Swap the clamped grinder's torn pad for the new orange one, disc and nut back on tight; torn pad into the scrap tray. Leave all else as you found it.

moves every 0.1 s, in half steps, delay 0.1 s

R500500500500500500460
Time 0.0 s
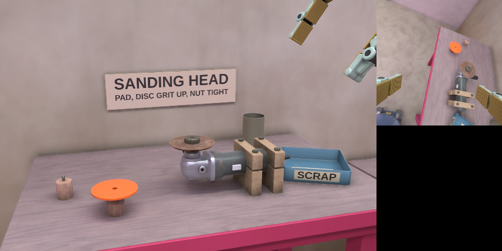C516 R561519432448585509473473593176e679357403

R490500502498500499460
R477502503496502498460
R450506508491504496460
R424510511486504491460
R406514523482506487460
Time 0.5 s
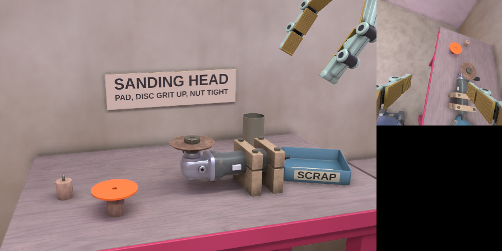C516 R551520433451587505474480595136e667358407

R401518529483510485460
R404524537484512486460
R408530546485512484460
R415536556488514483500
R424540564490516482500
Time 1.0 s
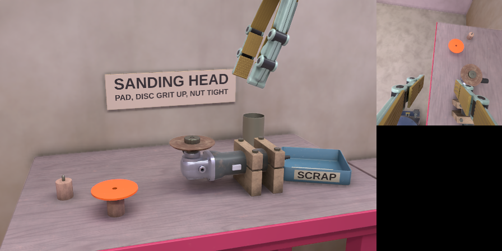C516 R526527445468595495483499598070e634366419

R434544571493518481500
R442548579496520480500
R451550583500520480500
R458550586503520479500
R466548588507520481500
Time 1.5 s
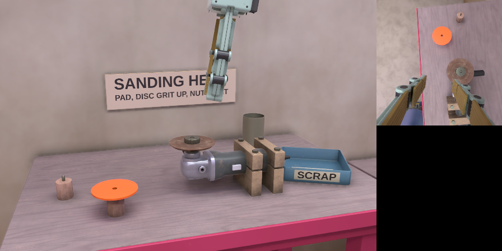C516 R512540465488599494500506600070e606381435

R473548587508520482500
R481538570509516486500
R488526550507512490500
R495512526506508496500
hold
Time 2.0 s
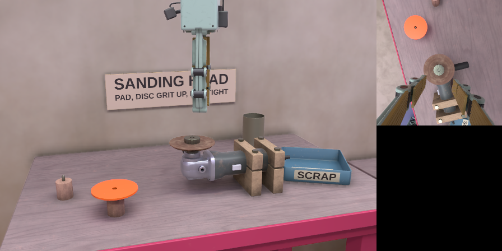C516 R507548482500600498514502599070e592393444

hold
hold
R500502500502498501486
R496508498
R493520497500500500500
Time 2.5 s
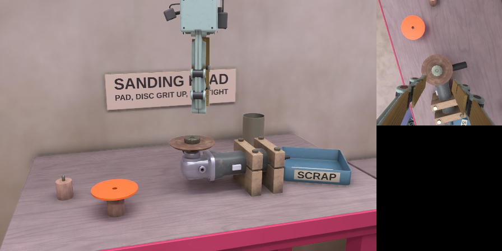C516 R507549482500600500513500599065e593392443

R486538496
R481554493
R479560493
R481558493
R488548497
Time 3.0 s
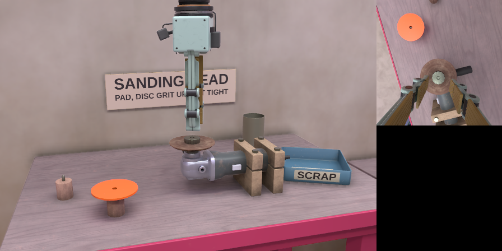C516 R503561480501600500514500599056e585398445

R495536497
R498522499
R498512499
R500506500
hold
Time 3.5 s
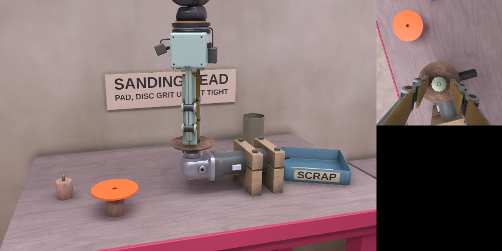C516 R501568480500600500514500599056e581403446

hold
hold
R500500500500500500460
R500500500500500500460
R500500500500500500460
R500500500500500500460
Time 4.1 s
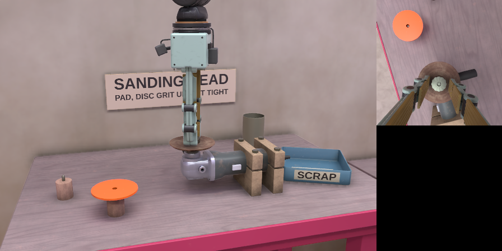C516 R502568480500600500514500599046e581403446

R500500500500500500460
hold
hold
hold
hold
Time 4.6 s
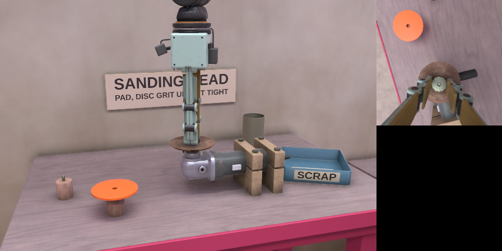C516 R502568480500600500514500599038e581403446

hold
R500500500500466500500
R500500500500432500500
R500500500500418500500
R500500500500418500500
R500500500500418500500
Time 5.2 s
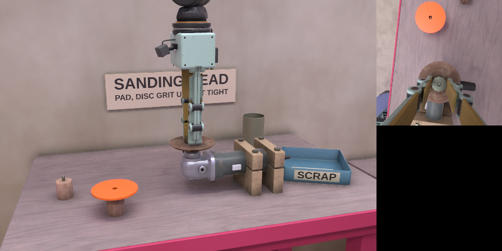C516 R502568480500600500459500591038e581403446

R500500500500418500500
R500500500500418500500
R500500500502420501500
R500500500502420501500
R500500500502418501500
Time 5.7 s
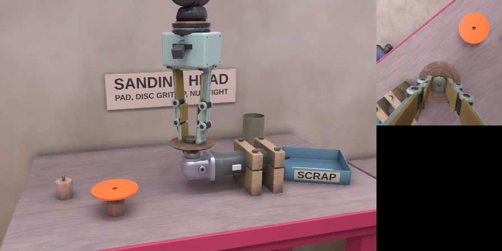C516 R502568480500600500411500545038e581403446

R500500500502418501500
R500500500502418501500
R500500500500418500500
R500500500500418500500
R500500500500418500500
